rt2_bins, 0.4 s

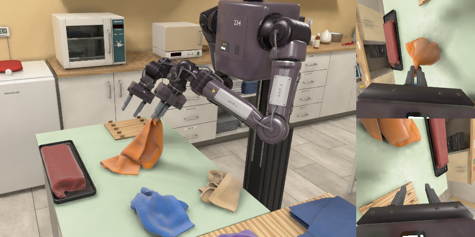R 437 -290 945, 58 0 -82, 80 -18 57, 50. L 421 -38 1008, 52 -17 -84, -82 18 -55, 6. Base. Camera 888 1050 1482, -42 -82 -38, -89 45 2

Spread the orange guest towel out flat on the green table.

0 128 128 128 128 128 128 140 104 127 92 134 151 142 243 128 128 128
